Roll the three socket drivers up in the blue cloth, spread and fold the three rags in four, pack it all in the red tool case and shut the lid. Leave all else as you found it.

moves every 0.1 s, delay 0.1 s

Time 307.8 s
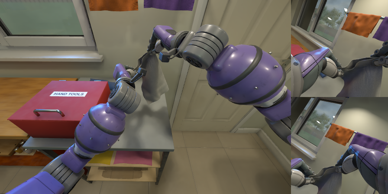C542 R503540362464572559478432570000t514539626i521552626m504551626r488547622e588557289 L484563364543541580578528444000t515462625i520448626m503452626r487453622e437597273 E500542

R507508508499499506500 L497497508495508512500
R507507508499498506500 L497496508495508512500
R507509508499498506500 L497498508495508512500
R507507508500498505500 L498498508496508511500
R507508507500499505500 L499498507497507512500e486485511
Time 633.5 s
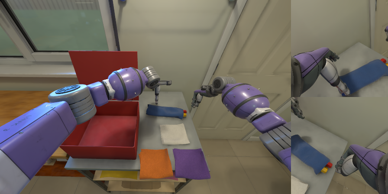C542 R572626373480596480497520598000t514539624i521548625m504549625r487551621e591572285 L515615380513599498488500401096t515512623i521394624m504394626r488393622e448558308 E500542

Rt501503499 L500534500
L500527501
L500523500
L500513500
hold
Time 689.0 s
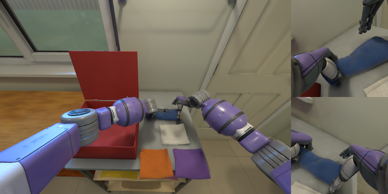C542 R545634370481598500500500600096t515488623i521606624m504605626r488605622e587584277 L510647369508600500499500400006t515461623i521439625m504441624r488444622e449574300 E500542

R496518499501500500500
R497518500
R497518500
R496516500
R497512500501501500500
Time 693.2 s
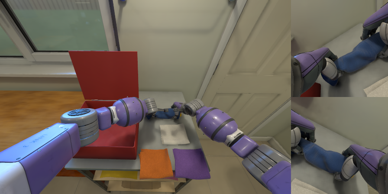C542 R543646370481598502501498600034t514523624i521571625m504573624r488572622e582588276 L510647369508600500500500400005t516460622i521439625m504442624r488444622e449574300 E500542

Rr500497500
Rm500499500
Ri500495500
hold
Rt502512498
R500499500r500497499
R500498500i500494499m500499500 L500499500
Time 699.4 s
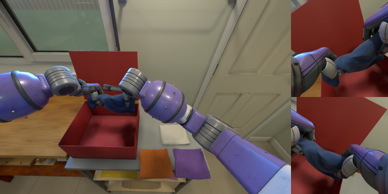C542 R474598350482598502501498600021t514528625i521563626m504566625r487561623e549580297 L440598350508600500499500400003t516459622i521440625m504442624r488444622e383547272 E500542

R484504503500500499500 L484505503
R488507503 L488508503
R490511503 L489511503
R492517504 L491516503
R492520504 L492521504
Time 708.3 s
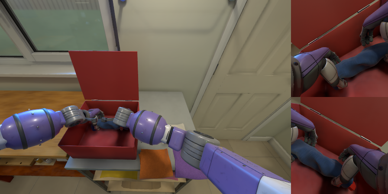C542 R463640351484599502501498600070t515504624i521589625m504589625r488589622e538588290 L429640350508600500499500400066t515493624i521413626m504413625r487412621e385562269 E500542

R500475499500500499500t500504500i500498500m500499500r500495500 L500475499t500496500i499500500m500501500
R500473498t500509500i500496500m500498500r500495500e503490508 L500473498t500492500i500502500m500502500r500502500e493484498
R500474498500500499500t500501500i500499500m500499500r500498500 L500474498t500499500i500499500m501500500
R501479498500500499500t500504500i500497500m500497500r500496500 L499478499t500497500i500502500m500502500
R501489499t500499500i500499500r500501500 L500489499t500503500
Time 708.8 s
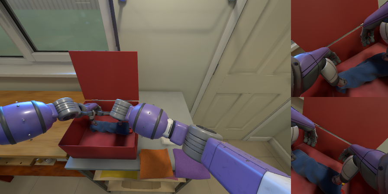C542 R463627350485599502501498600061t515510624i521585625m504587625r488584622e540585293 L429628350508600501499501400059t515488624i521414626m504414625r487415621e382555268 E500542

R500496500 L500496500t500502500
hold
hold
R502500500499497496500t500498500i500501500m500501500r500502500
R505500500499494492500t500497500i500503500m500502500r500503500
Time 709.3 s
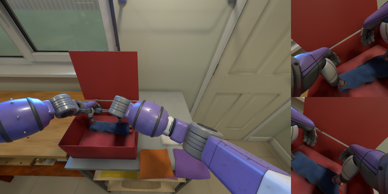C542 R464624350486599502501498600060t515510624i521584625m504585625r488584622e540584293 L429625349508600500499500400060t515490624i521415626m504416625r487415621e381554267 E500542

R507501501500493490500
R508502500500492489500t500498500m500502500r500502500 L500500500
R509503500500491488500t500498500i500502500m500502500r500502500
R509503500500490488500t500497500i500502500m500502500r500502500
R509504499500491488500i500502500m500502500r500502500
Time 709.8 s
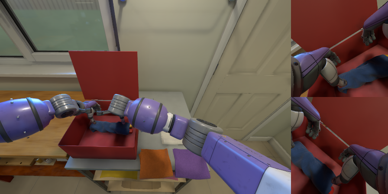C542 R468625350503600501487499599065t515507624i521587625m504587625r488588622e540580296 L429625349508600500499500400060t515490624i521415626m504416625r487415621e381554267 E500542

R508504499501492489500t500498500i500502500m500502500r500502500
R507506500501492490500t500498500m500502500r500502500
R507508499501492490500t500498500i500502500m500502500r500502500
R508511499501492490500
R507513499502492491500t500498500i500502500m500502500r500502500
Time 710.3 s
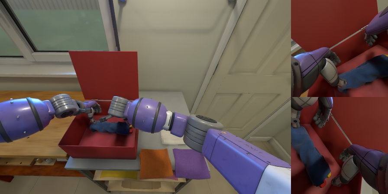C542 R473628350522597504472502596071t515504624i521590625m504590625r488591622e540578297 L429625349508600500499500400060t515490624i521415626m504416625r487415621e381554267 E500542

R507515499502493492500
R506515498501494492500
R505514498501495493500e499499501
R503510499501496495500
R502506500
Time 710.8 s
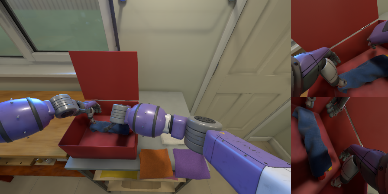C542 R477635349536593510461505592075t515502624i521592625m504592625r488593622e540579297 L429625349508600500499500400060t515490624i521415626m504416625r487415621e381554267 E500542

hold
hold
hold
R500504500
R500509499
R500513499
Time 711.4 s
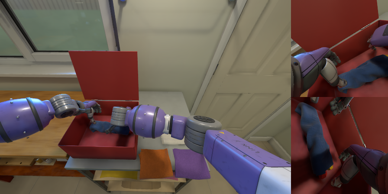C542 R477637349538592511460505592075t515502624i521592625m504592625r488593622e540579297 L429625349508600500499500400060t515490624i521415626m504416625r487415621e381554267 E500542

R500513499
R500512500
R499509500
R499506500
R498504500
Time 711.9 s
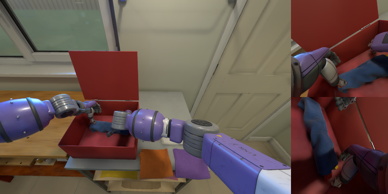C542 R477643349538592511460505592075t515502624i521592625m504592625r488593622e538581295 L429625349508600500499500400060t515490624i521415626m504416625r487415621e381554267 E500542

R496503500
R495502500
R494501500
R494500500
R494500500
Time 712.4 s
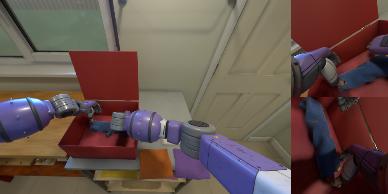C542 R475644349538592511460505592075t515502624i521592625m504592625r488593622e536582295 L429625349508600500499500400060t515490624i521415626m504416625r487415621e381554267 E500542

R494500500
R493500500
R494500500
R495500500t501499500
R496500501
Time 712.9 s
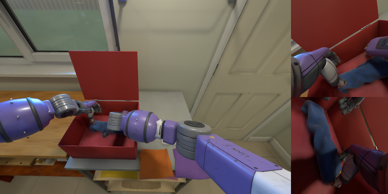C542 R472644349538592511460505592075t514502624i521592625m504592625r488593622e532581294 L429625349508600500499500400060t515490624i521415626m504416625r487415621e381554267 E500542

R497500501
R499500500t501500500
hold
hold
hold
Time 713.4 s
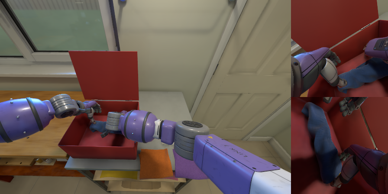C542 R471644349538592511460505592076t515501624i521592625m504592625r488593622e531581294 L429625349508600500499500400060t515490624i521415626m504416625r487415621e381554267 E500542

R502500500t501501500
R505500500t500501500r500498500
R508500500t500501500i500499500r500499500
R508500500i499500500r500498500
R507499500t500506500i500497500m500498500r500495500
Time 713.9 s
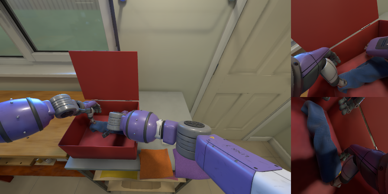C542 R473644349538592511460505592075t515502624i521592625m504592625r488591622e533581294 L429625349508600500499500400060t515490624i521415626m504416625r487415621e381554267 E500542

R507499501t500503500i500498500r500498500
R507499501t500503500m500499500r500496500
R506500502t500507500i500496500m500497500r500497500
R506500503t499504500i500495500m500495500
R505499504t499505500i500495500r500496500
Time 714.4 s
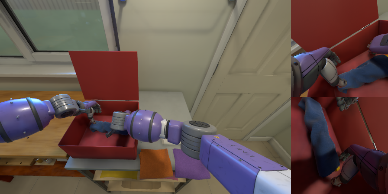C542 R476644349538592511460505592068t516507624i521589625m504590625r488587622e537582295 L429625349508600500499500400060t515490624i521415626m504416625r487415621e381554267 E500542

R504499504t500503500i500495500m500495500r500496500
R503500504t500504500i500495500m500495500r500495500
R502500504t500504500i500495500m500495500r500496500
R501500504t500504500i500495500m500495500r500495500
R501500503t500504500i500496500m500495500
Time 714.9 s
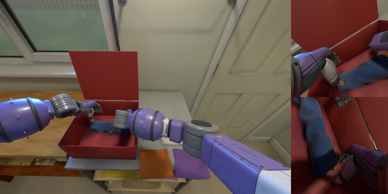C542 R478644352538592511460505592053t515513624i521580625m504582625r488581622e538581295 L429625349508600500499500400060t515490624i521415626m504416625r487415621e381554267 E500542

R501500503t500504500i500495500m500495500r500495500
R501500503t500504500m500495500
R501500503t500502500i500498500m500499500r500497500
R500500503t500507499i500496499m500498499r500498500
R500500502t500499500i500499500m501500500
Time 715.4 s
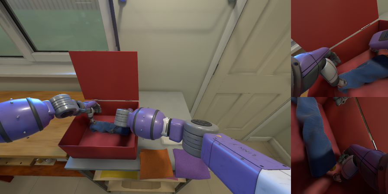C542 R479644353538592511460505592041t515519624i521574625m504575625r488575622e538581295 L429625349508600500499500400060t515490624i521415626m504416625r487415621e381554267 E500542

Rt500503500i500497500m500498500
Rt500499500i500500501
Rt500503500i500499500m499500500
Rt500499500i500501500m500499500
Rt500499500
R499501500t500499500
R497501500
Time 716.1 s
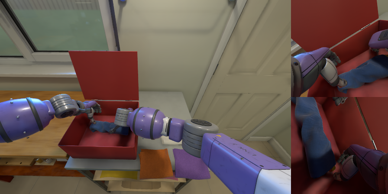C542 R479644354538592511460505592037t515521624i521573625m504573625r488573622e538581295 L429625349508600500499500400060t515490624i521415626m504416625r487415621e381554267 E500542

R495501500
R495501500
R494500500
R494500500e494496502
R494500501
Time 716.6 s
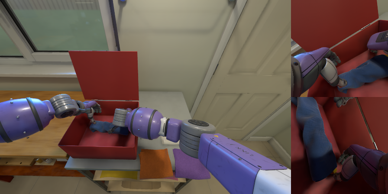C542 R476644354538592511460505592037t515521624i521573625m504573625r488573622e535581295 L429625349508600500499500400060t515490624i521415626m504416625r487415621e381554267 E500542

R494500501
R494500500
R494500500
R495500500
R497500500
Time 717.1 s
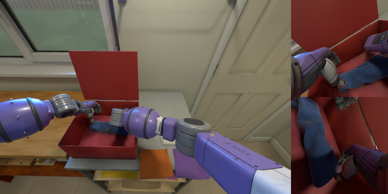C542 R473644354538592511460505592037t515521624i521573625m504573625r488573622e532580295 L429625349508600500499500400060t515490624i521415626m504416625r487415621e381554267 E500542

hold
hold
R502500500
R504499500
R507498500
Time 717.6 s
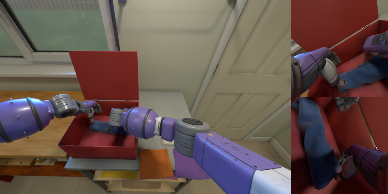C542 R473644354538592511460505591037t515521624i521573625m504573625r488573622e531580295 L429625349508600500499500400060t515490624i521415626m504416625r487415621e381554267 E500542

R508497500
R507497499
R506496499
R503491499
R501485499
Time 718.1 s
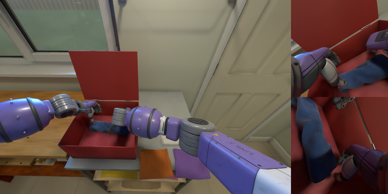C542 R476643354538592511460505592037t515521624i521573625m504573625r488573622e536580296 L429625349508600500499500400060t515490624i521415626m504416625r487415621e381554267 E500542

R500483499
R500484498
R500489499
hold
hold
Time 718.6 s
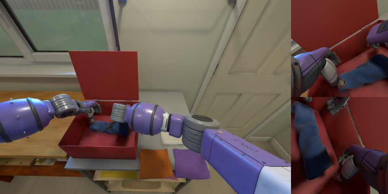C542 R476635353538592511460505591037t515521624i521573625m504573625r488573622e538578298 L429625349508600500499500400060t515490624i521415626m504416625r487415621e381554267 E500542

hold
R496497496498502502500t500501500i500499500r500498500 L500494500
R493494491496505505500t500506499i500496499m500499500r500496500 L500487500
R490492487495508507500t500504500i500496500m500496500 L499482501
R489493485494509507500i500498500m500499500r500495500 L499481501
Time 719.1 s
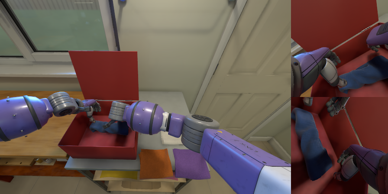C542 R475634350534594506464507593033t515524624i521570625m504572625r488571622e538578297 L429621349508600500499500400060t515490624i521415626m504416625r487415621e381553267 E500542

R487494484493510508500t500499500m500499500r500498500e494500499 L499480501
R487496484493510508500t500503500i500496500m500496500r500496500e495497501 L498481500
R488498483494510507500e496496502 L498483500
R488500482495509507500i500495500m500496500r500496500e497496502 L497485500
R487502481495509507500t500503500i500496500m500496500e497496502 L496486500
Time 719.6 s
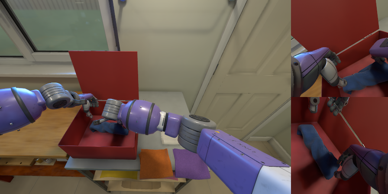C542 R468632341520597491480514597024t515527624i521566625m504567625r488565622e535578297 L428612350508600500499500400060t515490624i521415626m504416625r487415621e380550266 E500542

R487503481495509507500t500503500i500496500m500496500r500497500e497497502 L494486500
R487505481495509507500m500496500e497498501 L493488500
R488505482496509507500t500503500e498498501 L492488500
R490505485497508506500i500498500m500499500 L491488500
R493506487498507504500t500500501i500499500 L491491500
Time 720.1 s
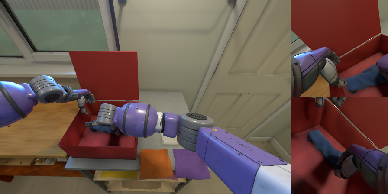C542 R461634331506598481493519598016t515531624i521561625m504562625r488562622e534576298 L425605350508600500499500400060t515490624i521415626m504416625r487415621e378547264 E500542

R495508490499505502500t500501500i500499500 L490492500
R497510493500504501500t500506499i500497499m500498500 L489492500
R498512494500504501500t500501500i500501500m500499500 L488492500
R498513495500504501500 L488494501
R499513496500503501500m500501500 L488495500
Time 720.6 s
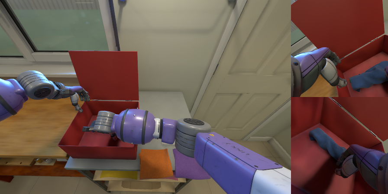C542 R458639327500598479501521598011t515534624i521560625m504561625r488562622e532580295 L420601350508600500499500400060t515490624i521415626m504416625r487415621e377544261 E500542

R499511498500502501500 L488496500
R500508500500501500500 L489497500
R500507502 L491498500
R500505504501500500500 L493499500
R500503505502500500500 L495499500
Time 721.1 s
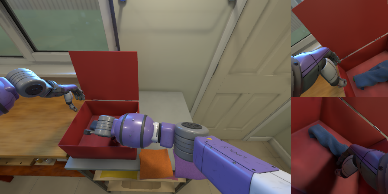C542 R458643327499598480504520598014t515532625i521561625m504561625r488562622e531582293 L414599350508600500499500400060t515490624i521415626m504416625r487415621e375543259 E500542

R500502506 L496499500
R500501507501500500500m500501501 L497500500
R500500508501500500500
R500500509501500500500 L499501501
R500501509501500500500 L499500501
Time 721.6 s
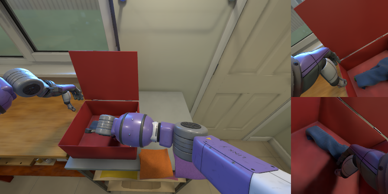C542 R458644330499598482504518598014t515532624i521561625m504561625r488562622e530582293 L413599350508600500499500400060t515490624i521415626m504416625r487415621e375543258 E500542

R500500509501500500500
R500500509501500500500m500501500
R500500508501500500500 L499500500
R500501507
R500501506501500500500m500503501
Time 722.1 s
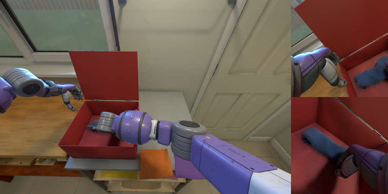C542 R458644334500599484504516599013t515532624i521561625m504560625r488562622e529581294 L412599350508600500499500400060t515490624i521415626m504416625r487415621e375543258 E500542

L500500500
R500500502
Rm499503501
Rm499504501
Ri500502501
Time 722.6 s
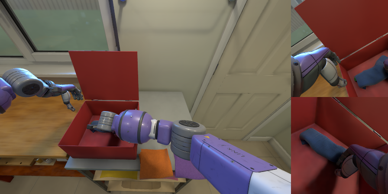C542 R458644336500599485504515599013t515532624i521560625m504560625r488562622e528580294 L412599350508600500499500400060t515490624i521415626m504416625r487415621e375543258 E500542

hold
R500501500
R500501498499499500500e501498502
R499500494m500504502e502498502
R497499491499498500500i501501500
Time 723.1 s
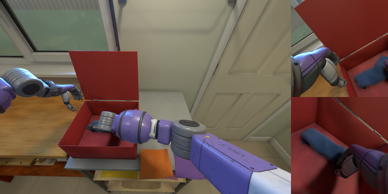C542 R458644335500599484503516599015t515532624i521562626m503562625r488562622e529580294 L412599350508600500499500400060t515490624i521415626m504416625r487415621e375543258 E500542

R496499490499497500500m501502501
R492499491499497500500i500499500m501498499
R487499492499497500500m500497499
R482499494499496500500m500497499
R481499495500496500500
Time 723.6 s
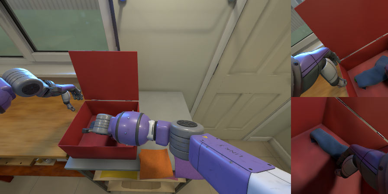C542 R453643330501598483498517598015t515532624i521561626m504562626r488562622e527580294 L412599350508600500499500400060t515490624i521415626m504416625r487415621e375543258 E500542

R481499497500497501500
R483500499501498501500
R485501501501498501500
R486501501501498501500
R489501501501499501500
